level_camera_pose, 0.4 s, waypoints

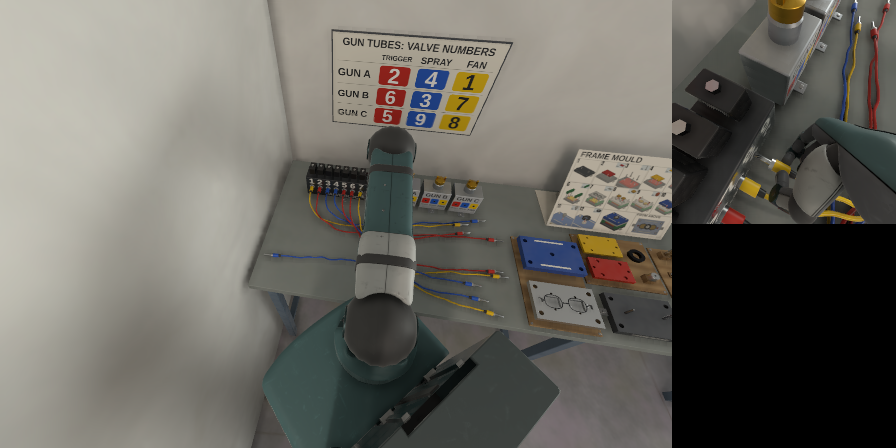R 122 910 747, -53 74 42, 76 63 -16, 1, tips 17 36 106, 18 59 107, 6 45 63. Base. Head -37 55. Camera 953, 0 82 57, 100 0 0
R530727437447574542576563484001t500500500i500500500m500500500 B500500500 E500500

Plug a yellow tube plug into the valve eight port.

R531727438447574542576563483000t501513494i503487493 E502499
